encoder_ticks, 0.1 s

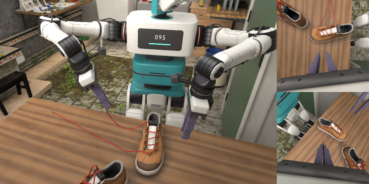R joints 110 50 -103 94 -57 80 -68, 461 -177 197, -9 39 -92, 94 33 4, 4. L joints 108 27 -106 77 -67 81 137, 539 123 166, 0 -14 -99, -100 0 0, 24. Torso joints 319. Base. Camera 1118 31 695, -83 -11 -54, -14 99 1
3297,2619,878,3122,1404,2961,1272,4,3277,2356,840,2926,1284,2966,3604,24,319,0,0,2048

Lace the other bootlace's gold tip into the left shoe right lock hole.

3328,2487,857,3172,1295,2930,1356,0,3277,2357,840,2926,1284,2965,3603,24,319,0,0,2048
